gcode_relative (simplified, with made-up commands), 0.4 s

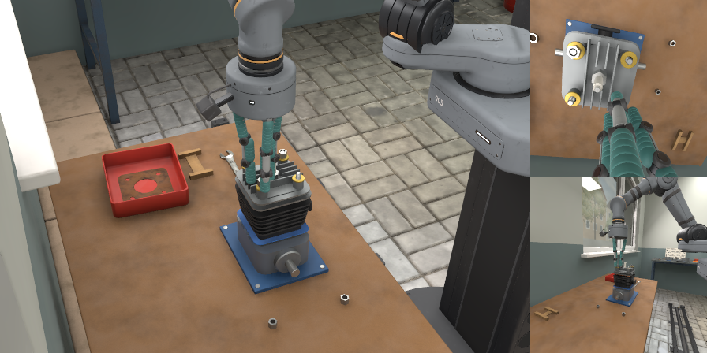R 542 52 200, 0 0 -100, -80 61 0, 21. Base. Camera 863 844 852, -30 -74 -61, -92 38 0

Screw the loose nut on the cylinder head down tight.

G91 G1 X-0.1 Y-0.4 Z-0.1 A0.6 B-0.1 C46.4 S20.9
